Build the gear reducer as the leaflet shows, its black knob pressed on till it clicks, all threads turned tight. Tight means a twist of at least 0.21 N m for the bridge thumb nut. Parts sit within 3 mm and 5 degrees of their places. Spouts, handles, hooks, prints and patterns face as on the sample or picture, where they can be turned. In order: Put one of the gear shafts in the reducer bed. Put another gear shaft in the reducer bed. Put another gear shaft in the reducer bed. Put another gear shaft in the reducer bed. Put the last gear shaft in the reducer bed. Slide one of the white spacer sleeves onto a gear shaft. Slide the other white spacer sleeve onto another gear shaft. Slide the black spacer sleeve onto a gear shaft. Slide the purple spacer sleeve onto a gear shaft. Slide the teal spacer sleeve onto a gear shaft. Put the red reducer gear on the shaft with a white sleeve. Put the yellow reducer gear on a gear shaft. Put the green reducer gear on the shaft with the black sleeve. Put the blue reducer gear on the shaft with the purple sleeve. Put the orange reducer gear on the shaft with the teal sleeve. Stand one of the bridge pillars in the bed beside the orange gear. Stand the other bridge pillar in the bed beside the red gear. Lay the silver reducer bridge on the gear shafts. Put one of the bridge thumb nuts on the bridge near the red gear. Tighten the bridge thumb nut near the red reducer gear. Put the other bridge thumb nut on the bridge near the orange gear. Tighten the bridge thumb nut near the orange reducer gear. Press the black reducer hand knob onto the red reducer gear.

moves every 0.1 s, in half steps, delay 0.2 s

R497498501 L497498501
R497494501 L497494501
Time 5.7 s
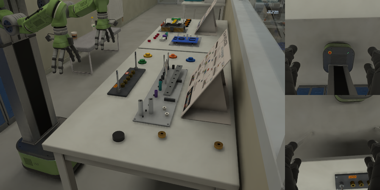C530 R405605511500600500533500594126t518426647i518574647m482574647r482426647e339563546 L439605593500600500466500406126t518574647i518426647m482426647r482574647e377562634

R499480502e503482499 L499480502e503482499
R499462502e503466499 L499464502e503466499
R499450502e503456499 L497452501e503456499
R497450501e503454499 L497450503e501454498
R497452501e501454498 L497452501e503454499
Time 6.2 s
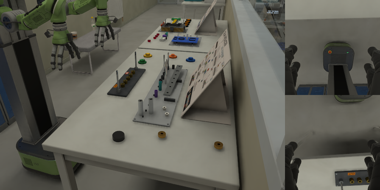C530 R405598511500600500534500594126t518426647i518574647m482574647r482426647e340557546 L439598593500600500466500406126t518574647i518426647m482426647r482574647e377555634

R497458501e500456500 L499458502e503456499
R499468502e500464500 L499468502e500462500
R499482502e500480500 L499482502e500480500
hold
hold
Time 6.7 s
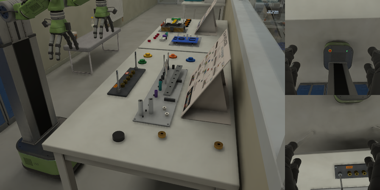C530 R405588511500600500533500594126t518426647i518574647m482574647r482426647e339546546 L439588593500600500466500406126t518574647i518426647m482426647r482574647e377545634

R497498501 L497498501
hold
Rt500502500i500499500m500499500r500501500 Lt500498500i500502500m500502500r500498500
R487500490t500507500i500493500m500493500r500507500 L491502511500498500500t500493500i500507500m500507500r500493500
R475504473500498500500t500512500i500488500m500488500r500512500 L480510524500494500500t500488500i500512500m500512500r500488500
R455506453500494500500t500511500i500489500m500489500r500511500 L468520540500490500500t500489500i500511500m500511500r500489500
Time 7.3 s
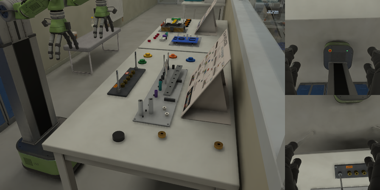C530 R405588511500600500533500594126t518427647i518573647m482573647r482427647e339546546 L439588593500600500467500406126t518573647i518427647m482427647r482573647e377545634

R438508439500494500500t500509499i500490499m500490499r500510499 L455526554500486500500t500491500i500511500m500511500r500489500
R428508432498494499500t500506500i500489500m500489500r500511500 L451528559500484500500t500494500i500511500m500511500r500489500
R422510429498492499500t500504500i500489500m500489500r500511500 L454528558500484500500t500495500i500511500m500511500r500489500
R419512432499492502500t500505500i500488500m500488500r500512500 L461524551500486500500t500495500i500511500m500511500r500489500
R418512434499494502500t500507500i500489500m500489500r500511500 L469520539502490501500t500494500i500511500m500511500r500489500
